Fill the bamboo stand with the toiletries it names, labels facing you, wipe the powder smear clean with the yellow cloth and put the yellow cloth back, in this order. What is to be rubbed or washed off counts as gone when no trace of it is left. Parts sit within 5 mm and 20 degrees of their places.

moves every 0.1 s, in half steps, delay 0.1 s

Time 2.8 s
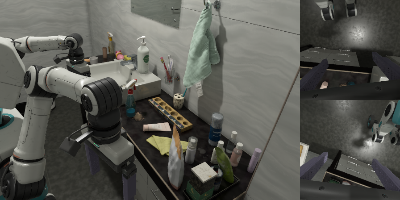C532 R481621333500600500428500569128e428573383 L422638472500600500427500569128e349584479

hold
R500496500 L500496500
R500488500e500488500 L500488500e500488500
R500476500e500474500 L500476500e500474500
R500466500e500464500 L500466500e499464502
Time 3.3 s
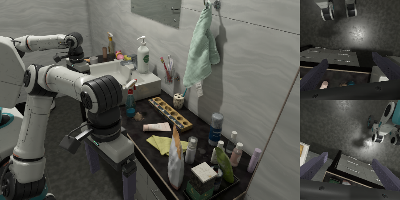C532 R481618333500600500428500569128e428570382 L422635472500600500427500569128e349581479

R500458500e500460500 L500458500e500460500
R500448500e501458498 L500448500e502458496
R500452500e501458498 L500452500e501458498
R500458500e501458498 L500456500e500458500
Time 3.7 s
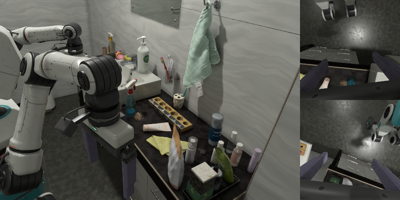C532 R481608333500600500428500569128e428561382 L422624472500600500427500569128e349572479

R500460500e500458500 L500460500e500458500
R500458500e500458500 L500460500e500458500
R500458500e500458500 L500460500e500458500
R500458500e500458500 L500458500e500458500
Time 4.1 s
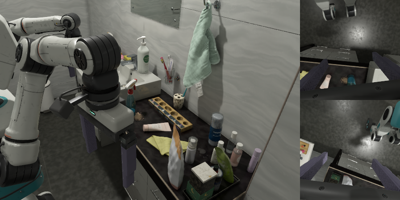C532 R481600333500600500428500569128e428554382 L422616472500600500427500569128e349565479

R500460500e500458500 L500458500e500458500
R500460500e500460500 L500458500e500458500
R500460500e500460500 L500460500e500460500
R500462500e499460502 L500462500e499460502
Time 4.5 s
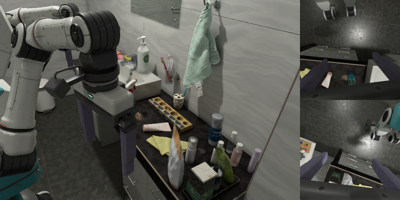C532 R481589333500600500428500569128e428543382 L422606472500600500427500569128e349553478

R500460500e500458500 L500460500e499460502
R500458500e500458500 L500458500e500458500
R500458500e500458500 L500460500e500458500
R500462500e499460502 L500464500e499460502
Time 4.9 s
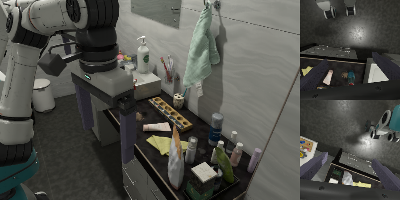C532 R481580333500600500428500569128e428533382 L422597472500600500427500569128e349544479

R500472500e498462504 L500472500e498462504
R500482500e498472504 L500482500e498472504
hold
hold
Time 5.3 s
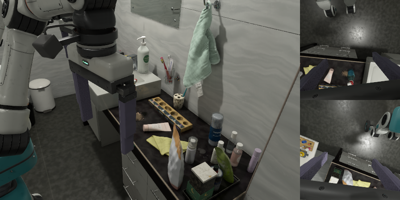C532 R481576333500600500428500569128e428527383 L422592472500600500427500569128e349538479

L500498500
hold
hold
hold
R499500497
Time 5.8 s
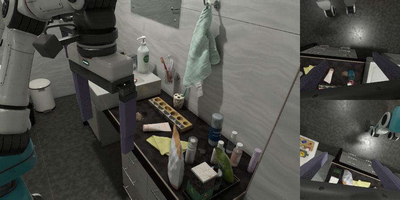C532 R481576333500600500428500569128e428528382 L422592472500600500427500569128e349539479

R497504492498500504500
R491508485497498507500e517508505
R486512477493496510500e527512509
R482516471492498514500e532514507
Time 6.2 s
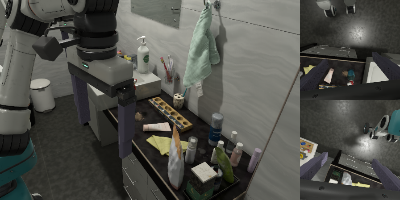C532 R480578330495600497427498568128e432529383 L422592472500600500427500569128e349539479

R476516464492498518500e541516506
R468516458491496522500e548522509
R460514455489496526500e553528509
R452508454488496528500e559534510
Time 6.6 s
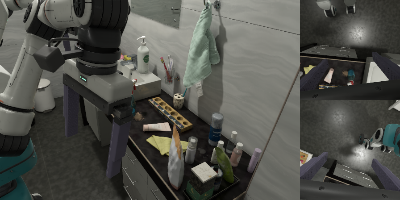C532 R473581321480597490426491567128e442533385 L422592472500600500427500569128e349539479

R444502452489496532500e565540510
R436496456489498537500e569548507
R430486460490500539500e572556504
R424474470492500540500e573564503
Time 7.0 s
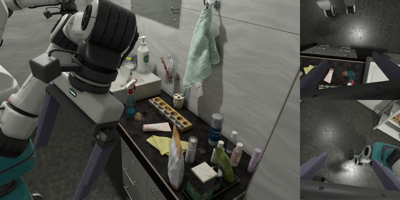C532 R459580311455588482429477567128e456544386 L422592472500600500427500569128e349539479

R421462482494502541500e572572500
R421452497495506543500e571580495
R425442514495510543500e570588488
R431436534497514542500e566594482
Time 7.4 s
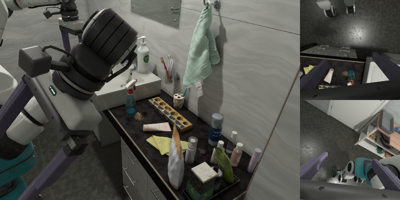C532 R442570310430569481442460571128e472560385 L422592472500600500427500569128e349539479

R439432557498516540500e560600476
R450432577497518538500e552602470
R463440597497522533500e545602460
R478452614499526528500e539600449
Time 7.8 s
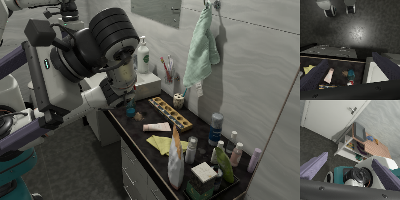C532 R430556326412547491465449578128e483582379 L422592472500600500427500569128e349539479

R494470628497526523500e530600443 Le501502498
R508492636494526519500e522602438
R519514640492524514500e514596430
R524540643489524506500e507584427
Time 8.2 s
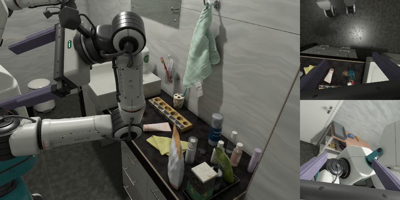C532 R430552351406535504485449585128e488599370 L422592472500600500427500569128e349538479

R528566644480528500500e503568416
R525582636470534494500e501544411
R522588622462540488500e500516418
R523590605457542484500e501494426
